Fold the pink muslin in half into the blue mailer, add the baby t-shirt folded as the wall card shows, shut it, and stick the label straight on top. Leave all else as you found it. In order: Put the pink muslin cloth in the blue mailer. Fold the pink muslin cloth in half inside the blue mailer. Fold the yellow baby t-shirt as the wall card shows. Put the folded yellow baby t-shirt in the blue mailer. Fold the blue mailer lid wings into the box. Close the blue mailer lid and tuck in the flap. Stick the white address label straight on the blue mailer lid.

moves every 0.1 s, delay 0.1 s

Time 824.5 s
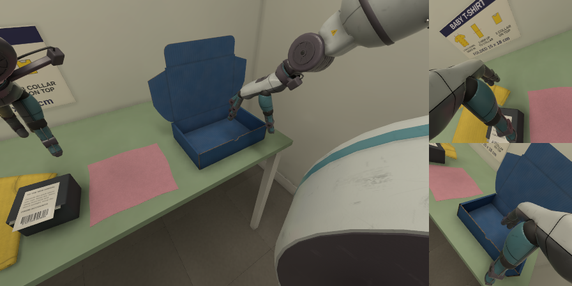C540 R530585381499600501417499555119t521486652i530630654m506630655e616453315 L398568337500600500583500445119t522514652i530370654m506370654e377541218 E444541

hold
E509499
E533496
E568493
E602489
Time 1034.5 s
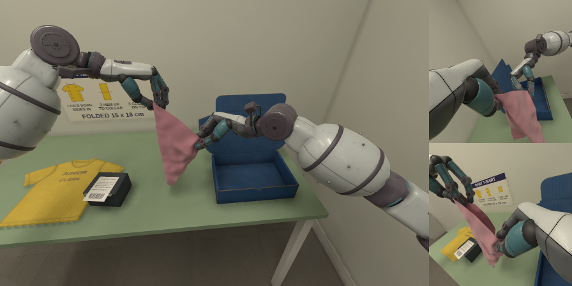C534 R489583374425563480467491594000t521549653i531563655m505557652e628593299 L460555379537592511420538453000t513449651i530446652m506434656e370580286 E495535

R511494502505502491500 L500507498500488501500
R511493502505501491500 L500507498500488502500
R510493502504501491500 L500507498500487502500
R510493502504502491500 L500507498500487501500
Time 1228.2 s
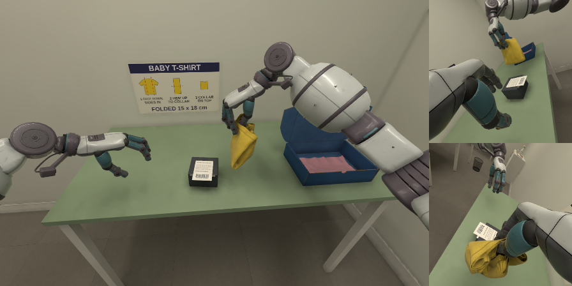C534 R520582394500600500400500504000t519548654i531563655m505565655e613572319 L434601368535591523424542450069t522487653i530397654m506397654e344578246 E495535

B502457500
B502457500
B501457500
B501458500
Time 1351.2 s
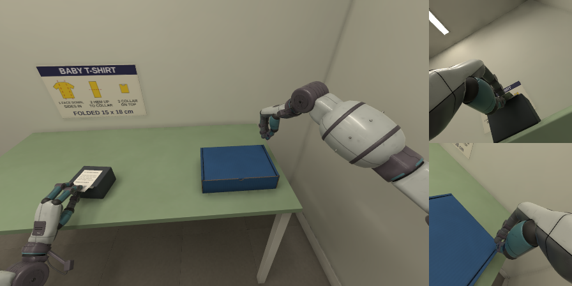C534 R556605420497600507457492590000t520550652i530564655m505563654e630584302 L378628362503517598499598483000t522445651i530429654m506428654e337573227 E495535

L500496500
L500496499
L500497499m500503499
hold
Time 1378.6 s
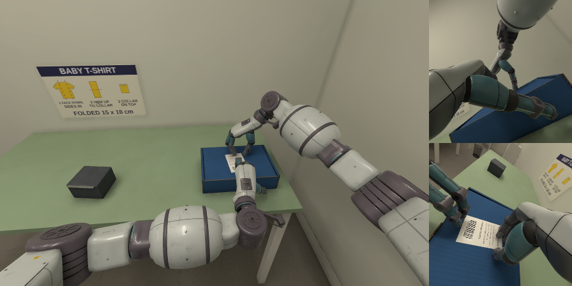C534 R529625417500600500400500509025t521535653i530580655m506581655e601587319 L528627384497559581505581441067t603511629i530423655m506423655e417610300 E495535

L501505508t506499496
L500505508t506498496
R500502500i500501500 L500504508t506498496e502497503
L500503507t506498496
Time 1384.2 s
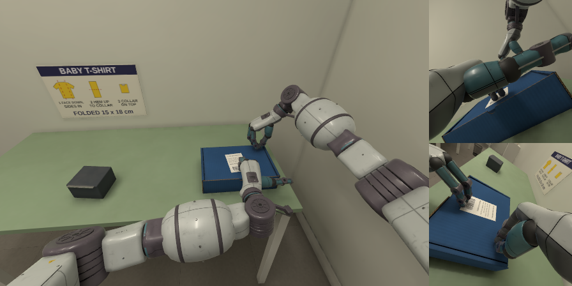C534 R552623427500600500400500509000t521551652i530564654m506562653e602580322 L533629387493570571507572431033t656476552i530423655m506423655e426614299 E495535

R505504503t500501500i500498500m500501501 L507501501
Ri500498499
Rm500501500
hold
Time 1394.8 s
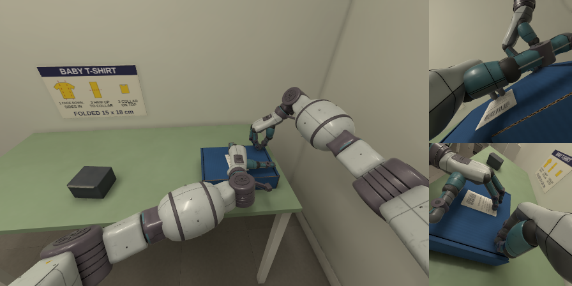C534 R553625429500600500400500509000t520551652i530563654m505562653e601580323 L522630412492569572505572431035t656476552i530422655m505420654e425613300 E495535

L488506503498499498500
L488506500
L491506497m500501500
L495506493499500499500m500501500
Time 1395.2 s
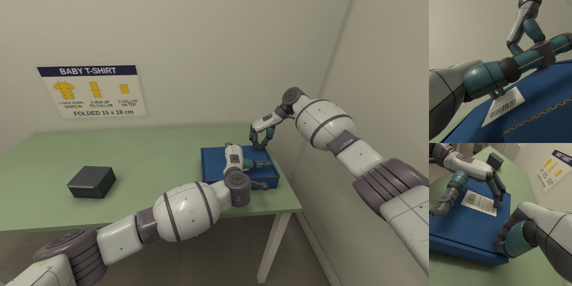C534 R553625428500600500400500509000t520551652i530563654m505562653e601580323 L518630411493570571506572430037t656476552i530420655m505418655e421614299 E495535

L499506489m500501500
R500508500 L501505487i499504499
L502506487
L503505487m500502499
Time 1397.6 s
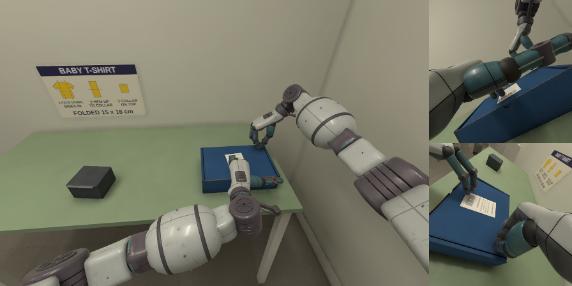C535 R553622428500600500400500509000t520551652i530564654m505562653e602579322 L522626385494570571507571430036t656476552i529423655m505417656e418622289 E495535

R500476495 L493477490e492492504
R500478495 L490478490e490493502
R501481493 L487481488e488495499
R501483492 L486483487
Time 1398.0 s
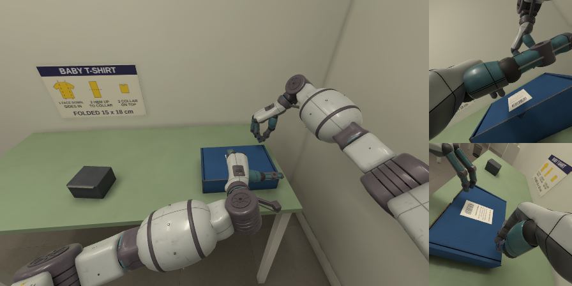C534 R553612426500600500400500509000t520551652i530564654m505562653e604576322 L519617381494570571507571430037t656476552i530423655m505414657e415619291 E495535

R500489494t502508497i500493497m501499500 L491489491
Rt501500499i500499499m500501501
Rt501499500i500499500 L500501500
R501502501i500499500m500501501
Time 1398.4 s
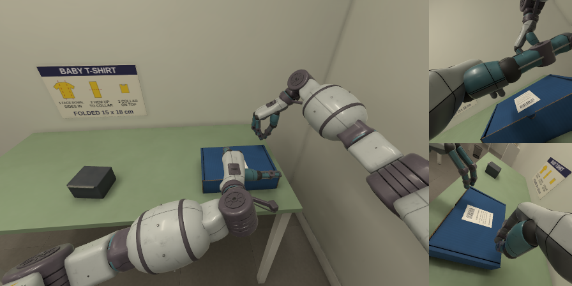C534 R553608424500600500400500509000t520550652i530564654m506562653e607576322 L515613379494570571507571430037t656476552i530423655m505414657e411618290 E495535

hold
hold
hold
R500500500
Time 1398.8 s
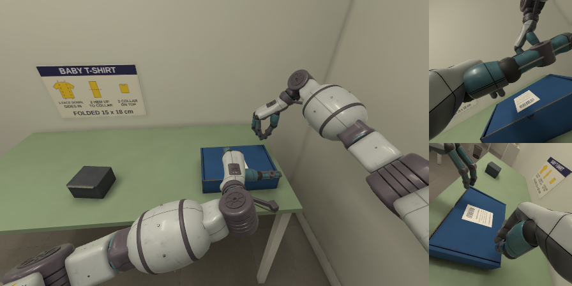C534 R553608424500600500400500509000t520549653i530564655m506563654e607576321 L516613378494570571507571430037t656476552i530423655m505414657e411618290 E495535

Rt501502499
Ri500498499
hold
Rt501503500
R501499498500501500500t501498501i500502501m500505501 L498499499t486513539i500475501m501479498
R501497496500502501500t501481503i500520503m500515502 L494498497501500500500t460522570i500466500
R501495493501504502500t501467503i501540502m500538502 L488496493501501500500t426523583i500471499
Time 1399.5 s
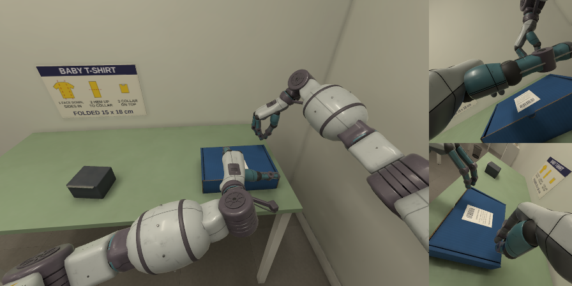C534 R554607423500600500401500510004t521545654i530569656m506569655e608576320 L514612378494570571507571430069t642490590i530402656m505399655e410618290 E495535

R501493490501506503500t500460500i500542499m500540500 L483494489502502500500t397510563i500486499m500490499
R502491487501507503500t500471498i499527497m500527498 L478492487502503500500t403497533
R503489486502507504500t500484498i499512498m500515498 L476491486503503500500t440493511
R502489485502508504500 L474491486503503500500t477495501e467491487
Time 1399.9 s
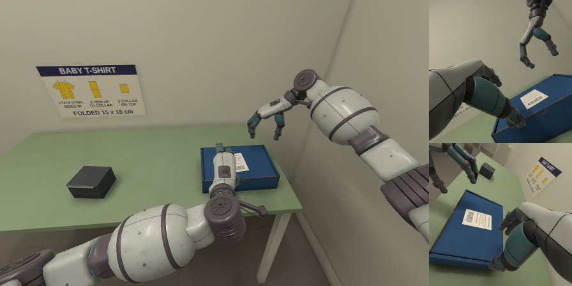C534 R554604420497600502402496518080t521507654i530609655m506606655e613579317 L508610374496568573504573432089t534498654i530388655m505390655e403617286 E495535

R502489485501509505500e524506481 L474491485503502500500t494499499e467490486
R502489485501508505500 L473491485502502500500
R503489484501508505500 L474491485502503500500
R502489484501508505500 L474491486503503500500
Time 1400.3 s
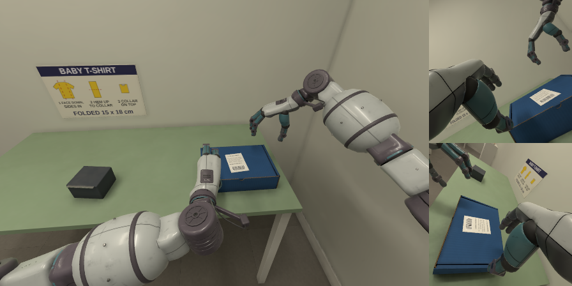C534 R555599413490599505406489531088t521504653i530612655m506612655e625582307 L495605366499565576501576435087t521496653i530388655m505389654e386612278 E495535

R502489485501508504500 L473491485503503500500
R502490485502508504500t500501500 L473491485503502500500
R502489485502508505500 L473491485503502500500
R503490484501508505500 L474491485502503500500
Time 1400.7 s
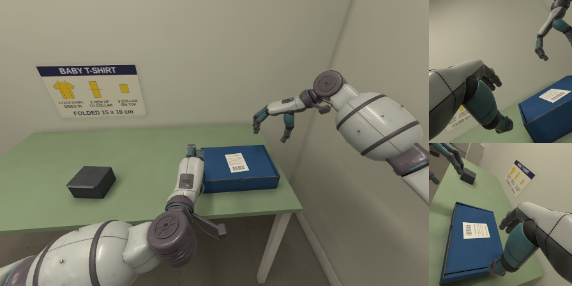C534 R556594406485598509411482542087t521504653i530612655m506612655e634585299 L485601360502561579499579439087t521496653i530388655m505389654e373608268 E495535

R503489485501508504500 L474491485502503500500e468481477
R502490485501508504500 L475491486503503500500e471480478
R501490486501507504500 L477492487503502500500
R501492489501506503500 L481494490502502500500
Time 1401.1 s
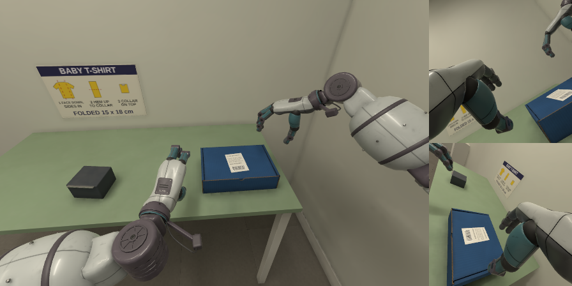C534 R556590400481597513417477551087t521504653i530612655m506612655e640585292 L474597354505558581496581442087t521496653i530388655m505389654e360600259 E495535

R502494492501505502500 L486496492
R501497495501503502500 L491497495501501500500
R501499498500501501500
R500501500
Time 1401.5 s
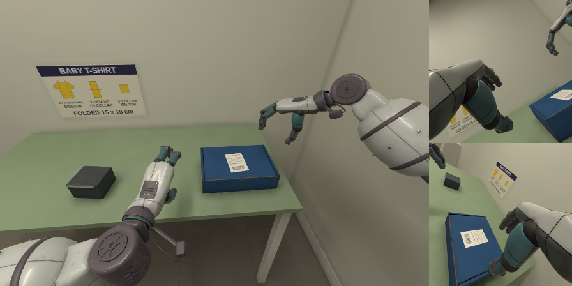C534 R557588398479597515421474555087t521504653i530612655m506612655e643585288 L470596352507557582495582443087t521496653i530388655m505389654e356596254 E495535

hold
hold
hold
hold
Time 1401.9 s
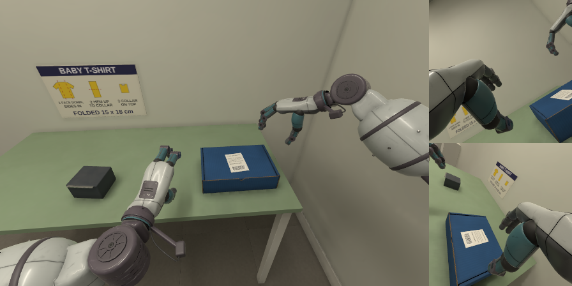C534 R557588398479597515421474555087t521504653i530612655m506612655e643585288 L470596352507557582495582443087t521496653i530388655m505389654e356597254 E495535

hold
hold
R500500500
hold
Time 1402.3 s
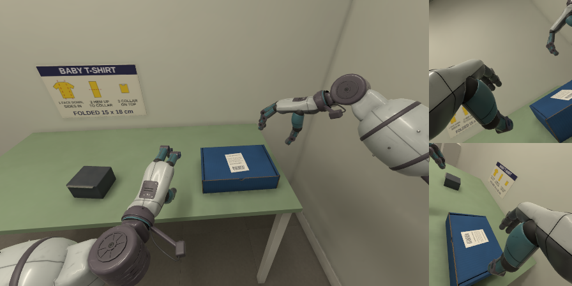C534 R557588398479597515421474555087t521504653i530612655m506612655e643585288 L470596352507557582495582443087t521496653i530388655m505389654e356597254 E495535

hold
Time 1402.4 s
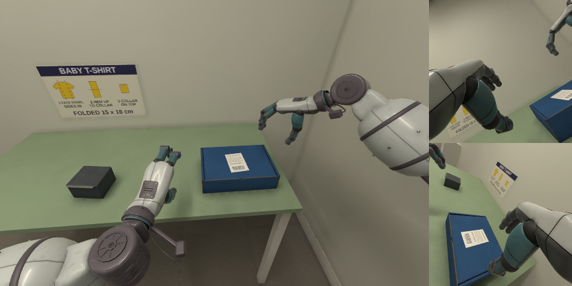C534 R556588398479597515421474555087t521504653i530612655m506612655e643585288 L470596352507557582495582443087t521496653i530388655m505389654e356597254 E495535

hold
hold
hold
hold
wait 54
done
